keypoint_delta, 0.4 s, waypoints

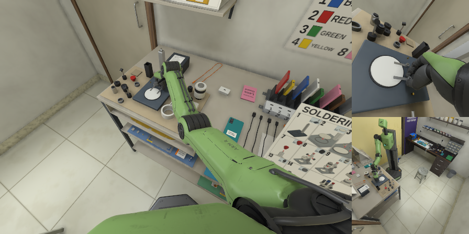R -79 558 601, 5 99 10, -55 -5 83, 4, tips 15 38 124, 24 57 125, 6 56 124, -10 43 55. Base. Camera 604, 0 82 58, 100 0 0

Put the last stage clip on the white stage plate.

R500500500497499504502499497t500499500i500501500m500501500r500500500
